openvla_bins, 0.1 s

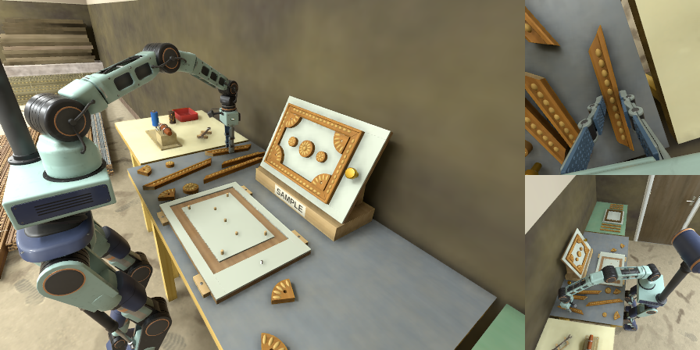R -158 -137 1339, -3 87 49, -45 -45 77, 28. Base. Camera 558, 4 -87 -49

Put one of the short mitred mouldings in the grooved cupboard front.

128 124 126 128 128 128 34 128 128 128
